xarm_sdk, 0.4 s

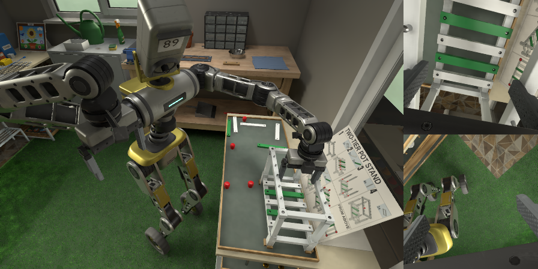R 247 -318 474, 0 0 -100, 0 -100 0, 110. L 584 105 235, 1 -2 -100, 86 52 0, 102. Base. Camera 612 -463 844, -48 59 -66, 78 62 -1
right.set_servo_cartesian([247.2, -318.4, 473.9, -180.0, 0.0, 0.0])
right.set_gripper_position(850)
left.set_servo_cartesian([584.0, 105.0, 234.7, -179.9, 1.1, 121.1])
left.set_gripper_position(787)
base.move(0.0, 0.0, 0.0)

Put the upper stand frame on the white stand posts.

right.set_servo_cartesian([246.9, -318.7, 473.8, -180.0, 0.0, 0.0])
left.set_servo_cartesian([585.9, 104.0, 237.7, -180.0, 1.2, 121.1])
left.set_gripper_position(850)
